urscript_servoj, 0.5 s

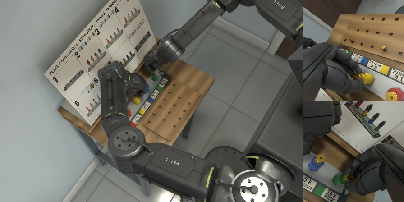R joints 85 28 -115 95 53 -59 89, 531 -90 84, -20 2 -98, 98 -7 -20, 9, tips 11 28 105, 20 49 106, 5 50 105, -8 35 51, -18 33 46. L joints 77 15 -103 61 114 -64 -83, 532 31 83, 9 17 -98, 49 85 19, 10, tips 13 -27 105, 20 -50 106, 6 -50 106, -8 -35 51, -18 -34 46. Torso joints 792. Base. Camera 187 399 1189, 24 -32 -92, -83 -56 -2
servoj([1.4799, 0.4833, -2.0118, 1.6530, 0.9316, -1.0291, 1.5457]) # right
rq_move(227) # right
set_thumb([0.011, 0.028, 0.105]) # right
set_index([0.020, 0.049, 0.106]) # right
set_middle([0.005, 0.050, 0.105]) # right
set_ring([-0.008, 0.035, 0.051]) # right
set_little([-0.018, 0.033, 0.046]) # right
servoj([1.3451, 0.2579, -1.7904, 1.0567, 1.9898, -1.1207, -1.4442]) # left
rq_move(224) # left
set_thumb([0.013, -0.027, 0.105]) # left
set_index([0.020, -0.050, 0.106]) # left
set_middle([0.006, -0.050, 0.106]) # left
set_ring([-0.008, -0.035, 0.051]) # left
set_little([-0.018, -0.034, 0.046]) # left
set_torso([0.792])
set_base([0.000, 0.000, 0.0000])

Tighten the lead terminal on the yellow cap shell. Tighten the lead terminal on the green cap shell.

servoj([1.4729, 0.4251, -2.0041, 1.6271, 0.9508, -1.1950, 1.8561]) # right
rq_move(255) # right
set_thumb([0.014, 0.034, 0.103]) # right
set_index([0.019, 0.045, 0.105]) # right
set_middle([0.005, 0.048, 0.105]) # right
set_ring([-0.008, 0.034, 0.051]) # right
servoj([1.3302, 0.1777, -1.7676, 0.9284, 1.9959, -1.2897, -1.7596]) # left
rq_move(255) # left
set_thumb([0.012, -0.032, 0.104]) # left
set_index([0.020, -0.047, 0.106]) # left
set_middle([0.006, -0.048, 0.105]) # left
set_ring([-0.009, -0.035, 0.051]) # left
set_base([0.000, 0.000, 0.0003])
